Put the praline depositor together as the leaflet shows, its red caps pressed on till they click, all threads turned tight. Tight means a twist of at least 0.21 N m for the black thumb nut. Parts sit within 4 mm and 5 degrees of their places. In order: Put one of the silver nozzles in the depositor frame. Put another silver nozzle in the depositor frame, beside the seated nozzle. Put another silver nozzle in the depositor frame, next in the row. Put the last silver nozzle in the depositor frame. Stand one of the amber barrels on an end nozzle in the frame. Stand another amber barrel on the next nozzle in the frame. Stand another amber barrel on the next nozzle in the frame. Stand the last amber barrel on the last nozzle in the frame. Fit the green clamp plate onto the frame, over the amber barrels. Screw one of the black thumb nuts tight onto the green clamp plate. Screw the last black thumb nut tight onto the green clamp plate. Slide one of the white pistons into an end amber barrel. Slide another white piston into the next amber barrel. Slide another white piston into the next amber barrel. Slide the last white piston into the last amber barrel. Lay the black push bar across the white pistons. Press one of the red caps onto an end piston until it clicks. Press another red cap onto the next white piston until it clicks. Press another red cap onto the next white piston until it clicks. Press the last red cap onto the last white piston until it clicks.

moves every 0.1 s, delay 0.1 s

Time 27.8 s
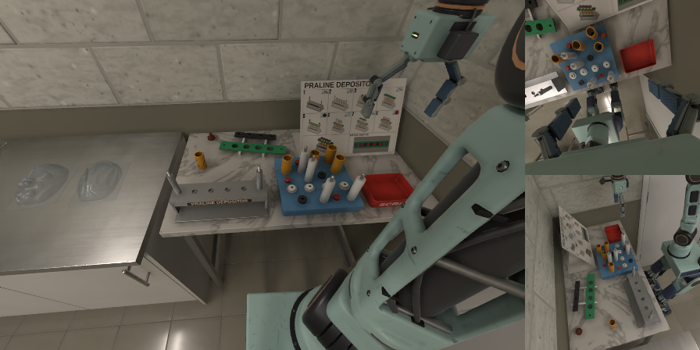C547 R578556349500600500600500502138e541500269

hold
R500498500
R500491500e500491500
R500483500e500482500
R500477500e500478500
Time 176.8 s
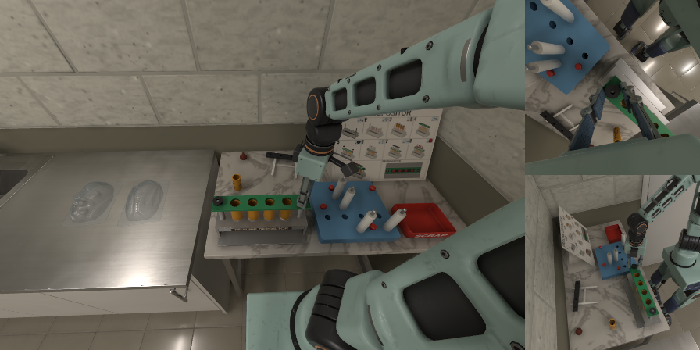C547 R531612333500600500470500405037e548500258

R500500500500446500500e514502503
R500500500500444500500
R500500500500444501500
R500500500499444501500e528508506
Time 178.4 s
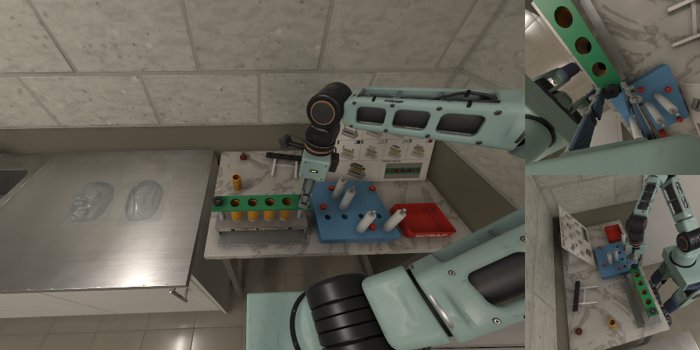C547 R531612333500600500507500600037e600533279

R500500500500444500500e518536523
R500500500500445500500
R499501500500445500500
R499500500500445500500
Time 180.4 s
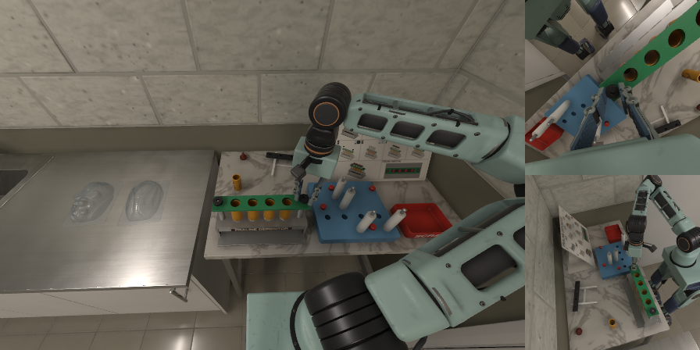C547 R531613333499600500419499558027e606544286

R501500500500527499500
R501500500500519500500
R501500500500518500500
R501500500500518499500
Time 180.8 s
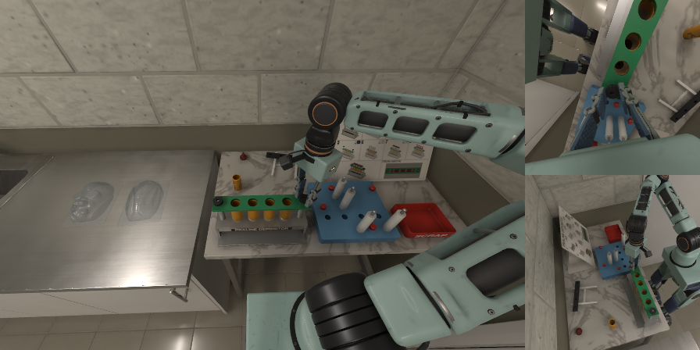C547 R531613333499600500444499583027e603538282

R501500500500521499500
R501500500499534500500
R501500500499547500500
R501500500499554499500e476469481
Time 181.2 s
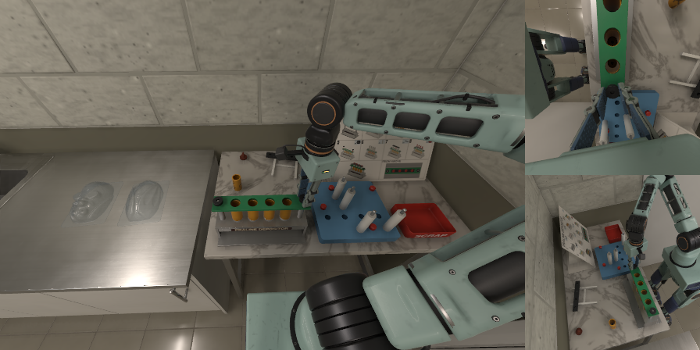C547 R531613333499600500492500600027e597529276

R501500500499556499500
R501500499499556499500
R501500499499556499500
R501500499499555499500
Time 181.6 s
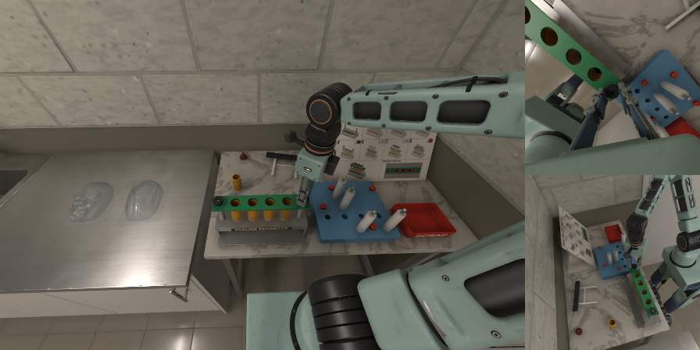C547 R531612333499600500570500572027e584515268

R501500499499555499500
R501500499499555499500
R501500499499556499500
R501500499500556499500
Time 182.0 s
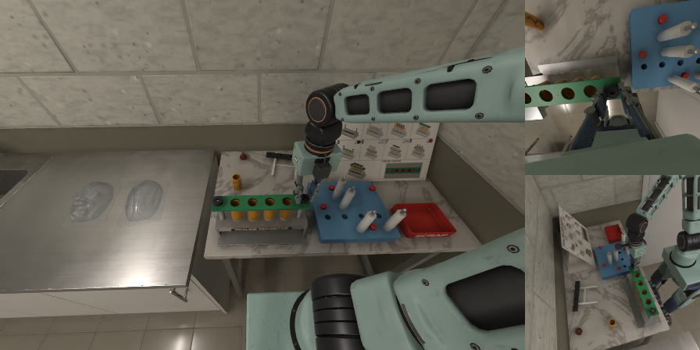C547 R531612333499600500600501496027e567505262

R500500499500555499500
R500500499499555499500
R500500499499556499500
R500500499499557499500e473493497
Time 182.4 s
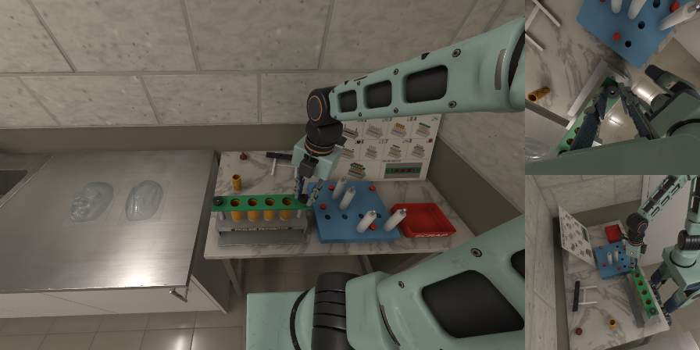C547 R531612333499600500563501423027e554501258

R500500499499556499500
R500500499499556499500
R500500499499555500500
R500500499499556500500
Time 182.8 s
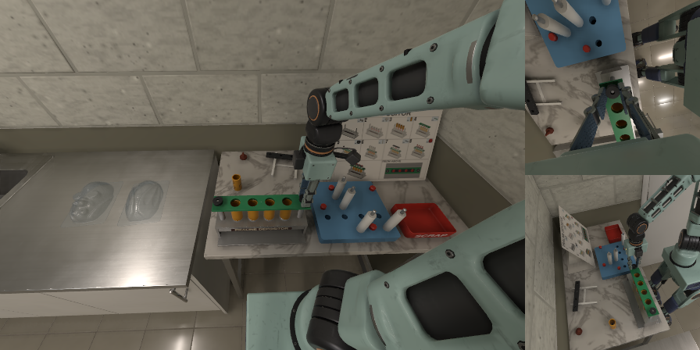C547 R531612333500600501483500401027e547500257

R500500500499551500500
R500500500499532500500
R500500500499512500500
hold
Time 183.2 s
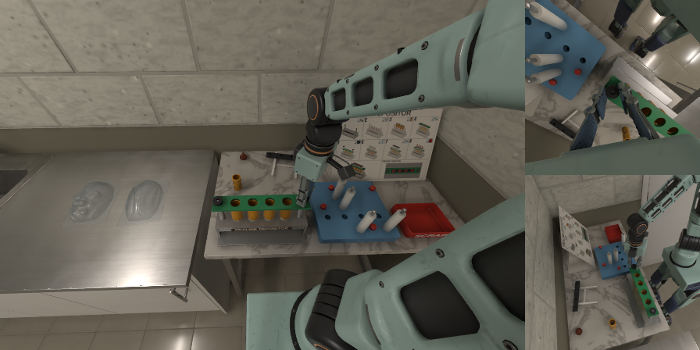C547 R531612333500600500439500421027e545499258

hold
R500500500500498500510
R500500500500494500500
R500500500500476500500
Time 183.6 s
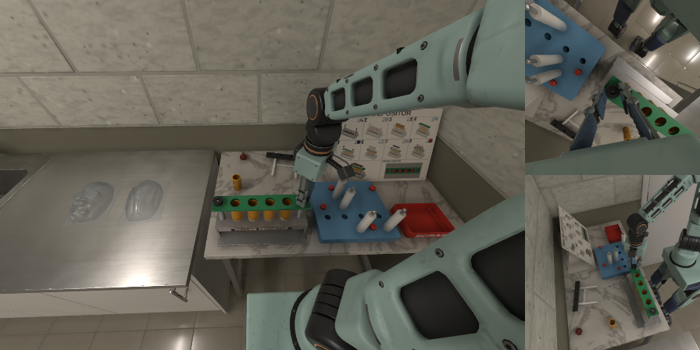C547 R531612333500600500442500419037e545499258

R500500500500457501500
R500500500500447501500e511502502
R500500500500445500500
R500500500500445500500
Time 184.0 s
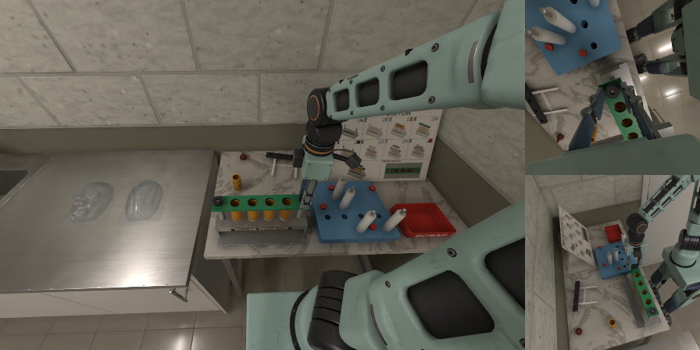C547 R531612333500600500510500401037e550500258

R500500500500443500500e522505504
R501500500500443500500
R500500499500444500500
R500500500500445500500
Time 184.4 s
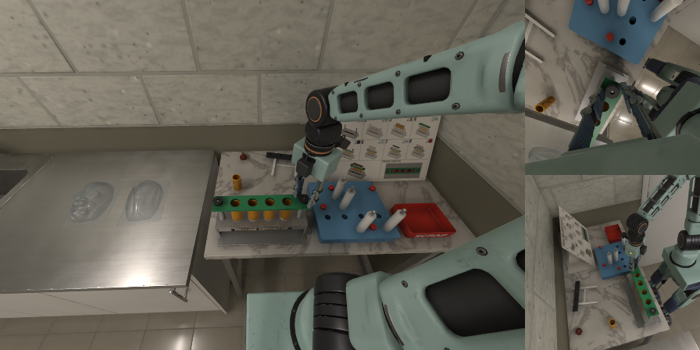C547 R531612333500600500582500442037e563504261

R500500500500444500500
R500500500500444500500
R500500500500445500500
R500500500500445500500
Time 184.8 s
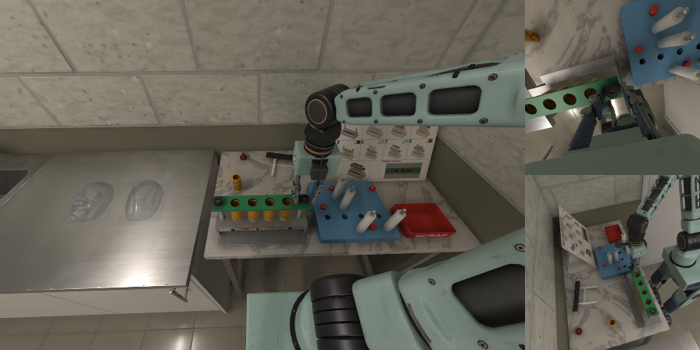C547 R531613333500600500597500524037e580513266

R500500500500445500500
R500500500500445500500
R500500500500444500500
R500500500500445500500
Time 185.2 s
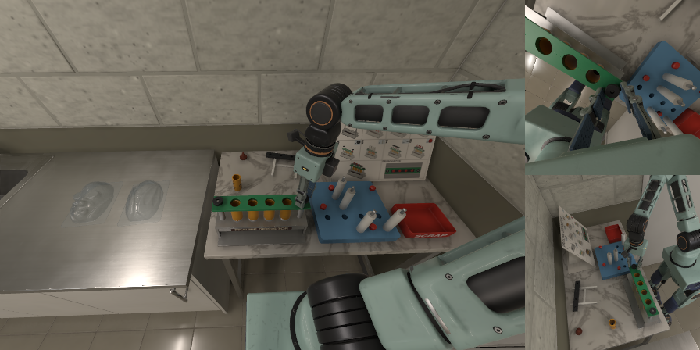C547 R531613333499600500547500588037e595526274

R500500500500445500500
R500501500500444500500
R500501500500445499500
R499500500500444499500
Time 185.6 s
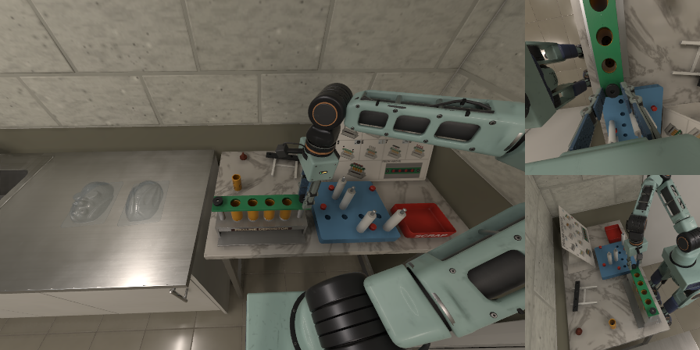C547 R531613333499600500465500594037e604540283

R499500500500446500500e512534522
R500500500500444500500
R501500500500445500500
R500500500500444499500e503520514
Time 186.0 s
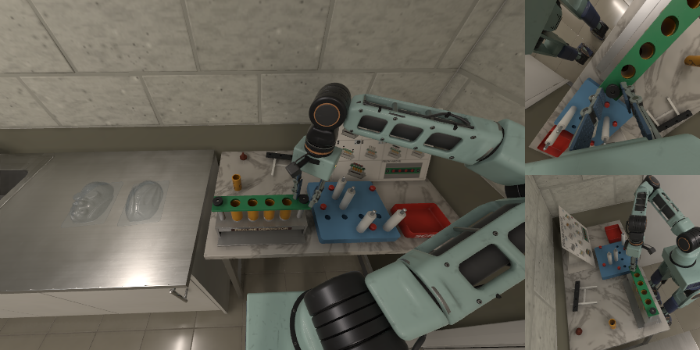C547 R531613333499600500407499537037e609555292

R500500500500447499500e501513510
R500500500500468500500
R500500500500489500500
hold
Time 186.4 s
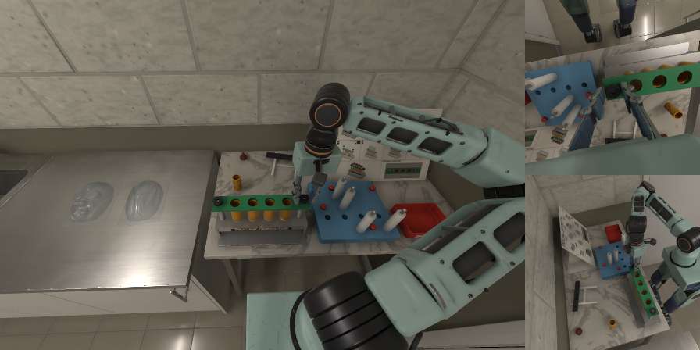C547 R531613333499600500401499487037e609559295

hold
R500500500500502500485
R500500500500506500500
R500500500500524500500
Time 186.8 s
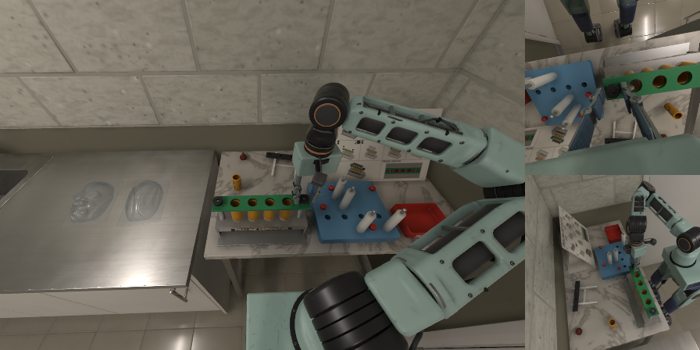C547 R531613333500600500400500491030e609558295

R500500500500543500500
R501500500500553500500
R500500499500556500500
R500500499500556500493e488468480
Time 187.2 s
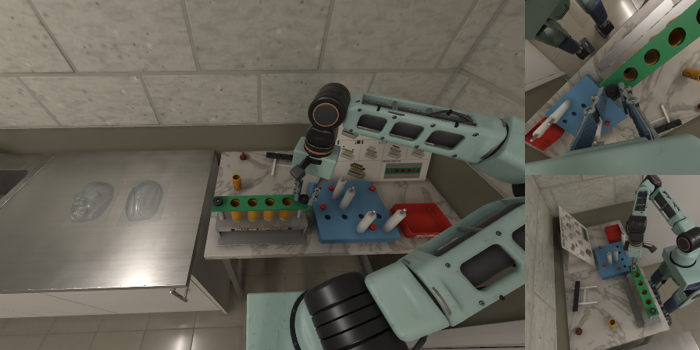C547 R531613333500600500420500560027e606545286

R500500499500556500504
R500500500499555500500
R500500500499555500500
R500500500500556500500
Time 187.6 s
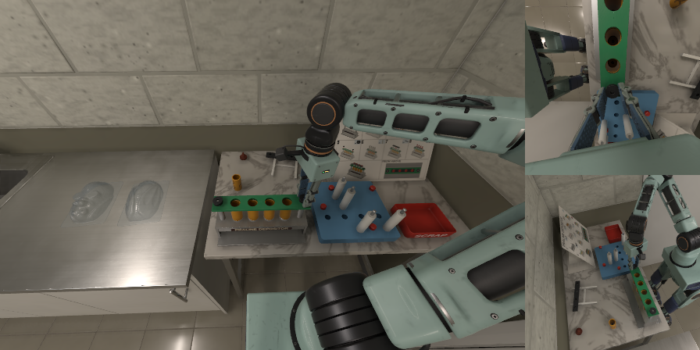C547 R531613333499600500491500600027e598530278

R500500499500557500500
R500500500499556500500
R500500500499555500500
R500500500499556499500
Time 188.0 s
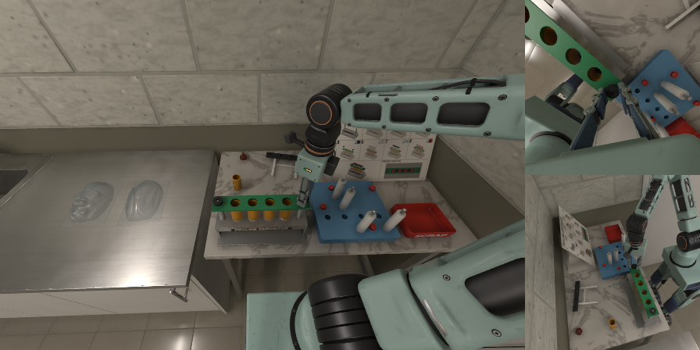C547 R531613333499600500570501572027e585516269

R500500500499554499500
R500500500500545499500
R500500500500536499500
R501500500500525499500
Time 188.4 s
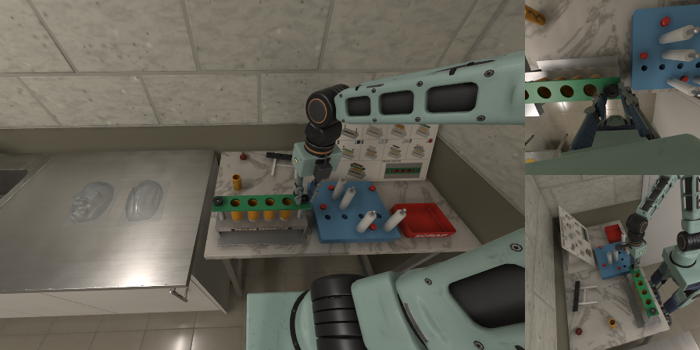C547 R531613333499600500599501510027e571507263

R501500500500516499500
R501500500500508499500
hold
hold
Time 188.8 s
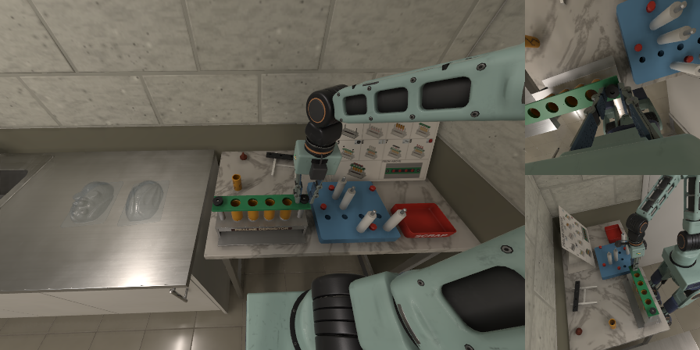C547 R531613333499600500600501496027e568506262

R500500500500501499514
hold
hold
R500500500
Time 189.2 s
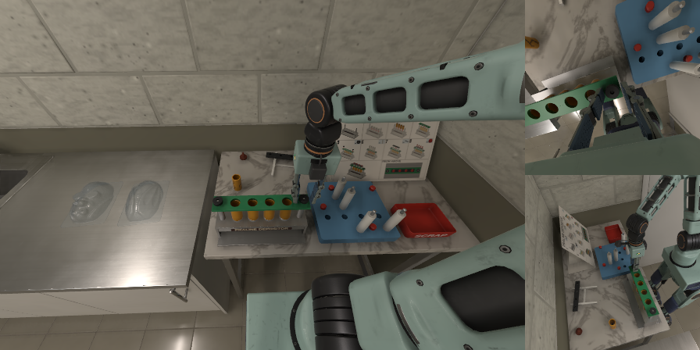C547 R531613333500600500600500495041e568506262

R500500500500490500500
R500500500500473500500
R501494500500470500500
R503482501500483500500
